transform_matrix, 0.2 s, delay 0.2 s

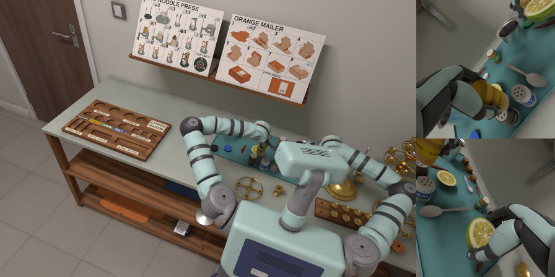R 605 -51 137, 0 0 -100, 87 50 0, 52, tips 13 7 105, 18 72 105, 4 71 105. L 570 149 137, 0 0 -100, -98 18 0, 32, tips 13 -16 104, 17 -61 105, 4 -61 105. Base. Camera -382 157 1056, 69 19 -70, 35 -93 9
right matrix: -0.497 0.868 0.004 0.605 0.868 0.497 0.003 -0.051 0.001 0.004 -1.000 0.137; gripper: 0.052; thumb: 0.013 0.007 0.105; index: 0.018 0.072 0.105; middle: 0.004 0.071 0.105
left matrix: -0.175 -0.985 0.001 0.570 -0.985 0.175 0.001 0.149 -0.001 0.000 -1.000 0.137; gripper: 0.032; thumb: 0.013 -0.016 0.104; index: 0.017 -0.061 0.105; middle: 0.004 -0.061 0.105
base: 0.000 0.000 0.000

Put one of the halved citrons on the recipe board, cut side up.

right matrix: -0.497 0.868 0.004 0.605 0.868 0.497 0.002 -0.053 0.000 0.004 -1.000 0.137; gripper: 0.037; thumb: 0.014 0.018 0.105; index: 0.018 0.064 0.105; middle: 0.004 0.066 0.104
left matrix: -0.175 -0.985 0.001 0.570 -0.985 0.175 0.002 0.148 -0.002 0.000 -1.000 0.137; gripper: 0.018; thumb: 0.014 -0.033 0.101; index: 0.017 -0.050 0.102; middle: 0.004 -0.054 0.103
base: -0.001 0.022 0.000
